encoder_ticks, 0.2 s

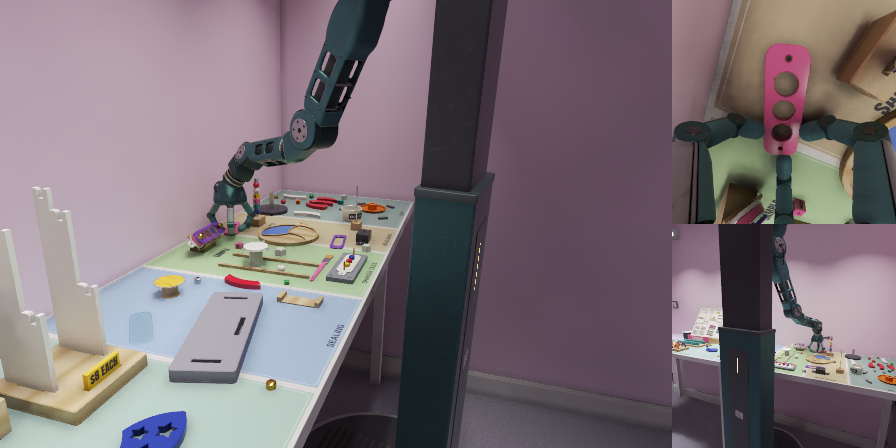R joints 19 20 57 24 -43 142, 527 -121 1, 0 0 -100, -99 -11 0, 40, tips 0 -32 137, 24 14 137, -22 12 136. Torso joints 797. Base. Camera -272 887 428, 40 -87 -30, -90 -43 3
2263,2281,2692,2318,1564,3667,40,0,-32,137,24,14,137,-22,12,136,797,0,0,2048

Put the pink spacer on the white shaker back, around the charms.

2263,2274,2715,2311,1548,3675,25,0,-28,135,21,9,135,-22,10,136,797,0,0,2048
